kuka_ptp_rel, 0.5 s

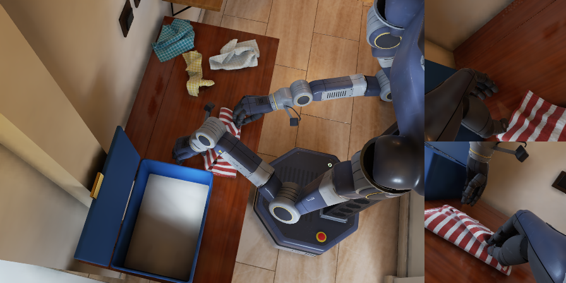R joints -3 -23 -17 105 11 -15 -7, 414 -23 41, 44 33 -84, 84 19 51, 0, tips 14 39 124, 21 50 126, 3 49 125, -13 47 121, -28 49 110. L joints 12 32 -35 79 8 -85 29, 540 122 44, -24 -3 -97, -96 -10 25, 52, tips 15 -13 124, 21 -80 125, 4 -80 125, -13 -81 121, -28 -83 110. Torso joints 619. Base. Camera 402 538 1233, 7 -37 -93, -97 -23 2

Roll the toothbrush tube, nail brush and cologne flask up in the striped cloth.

L: PTP_REL {A1 3.31, A2 -8.28, A3 -2.55, A4 9.48, A5 -8.30, A6 7.40, A7 -0.91}
